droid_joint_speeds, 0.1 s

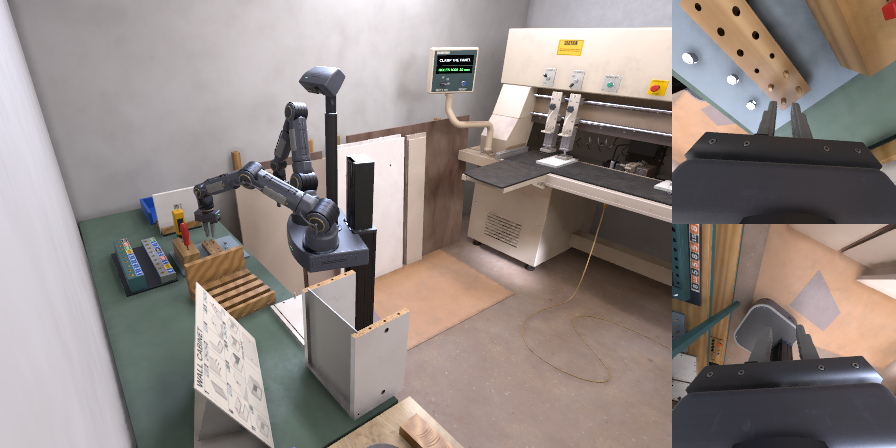R joints 64 0 -1 137 -19 26 -4, 152 -418 82, 0 0 -100, -71 -71 0, 34. L joints -39 77 -3 47 -14 68 108, 528 -165 69, 0 0 -100, 90 -44 0, 20. Torso joints 577. Base. Camera 396 1665 946, -23 -87 -43, -97 26 -1

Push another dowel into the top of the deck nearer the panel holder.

[0.00, 0.00, 0.00, 0.00, 0.00, 0.00, 0.00, 0.69, 0.03, 0.09, -0.02, 0.01, 0.01, -0.10, 0.03, 0.82, 0.000, 0.000, 0.000, 0.00]
